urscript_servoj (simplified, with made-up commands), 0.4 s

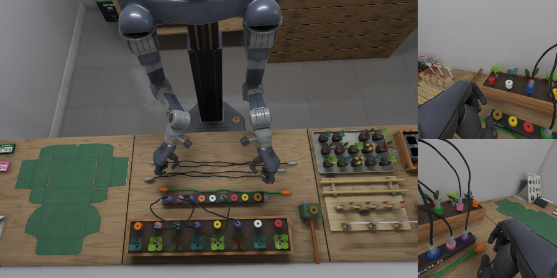R joints -12 6 -13 109 -40 -83 83, 491 -159 116, 42 11 -90, 53 -83 15, 13, tips 17 27 107, 17 67 108, 6 43 74, -10 40 66, -22 39 60. L joints -1 14 -2 112 -10 -77 51, 538 199 168, 37 -31 -87, -75 -66 -8, 14, tips 17 -27 107, 17 -67 108, 7 -44 74, -10 -40 66, -22 -39 60. Torso joints 658. Base. Camera 760 55 1143, -37 -4 -93, 2 100 -5
right: servoj([-0.2173, 0.1018, -0.2219, 1.8992, -0.6975, -1.4512, 1.4484])
right: rq_move(220)
right: set_thumb([0.017, 0.027, 0.107])
right: set_index([0.017, 0.067, 0.108])
right: set_middle([0.006, 0.043, 0.074])
right: set_ring([-0.010, 0.040, 0.066])
right: set_little([-0.022, 0.039, 0.060])
left: servoj([-0.0088, 0.2438, -0.0353, 1.9485, -0.1795, -1.3419, 0.8862])
left: rq_move(218)
left: set_thumb([0.017, -0.027, 0.107])
left: set_index([0.017, -0.067, 0.108])
left: set_middle([0.007, -0.044, 0.074])
left: set_ring([-0.010, -0.040, 0.066])
left: set_little([-0.022, -0.039, 0.060])
set_torso([0.658])
set_base([0.000, 0.000, 0.0000])

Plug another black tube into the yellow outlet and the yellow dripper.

right: servoj([-0.1842, 0.0956, -0.2132, 1.9197, -0.6848, -1.4834, 1.1179])
right: set_thumb([0.017, 0.026, 0.107])
right: set_middle([0.006, 0.044, 0.074])
right: set_little([-0.021, 0.039, 0.059])
left: servoj([0.0203, 0.2005, -0.0633, 2.0052, -0.2421, -1.4372, 0.6273])
left: set_thumb([0.017, -0.026, 0.106])
left: set_middle([0.006, -0.044, 0.074])
left: set_little([-0.021, -0.040, 0.059])
set_base([0.000, 0.000, -0.0002])
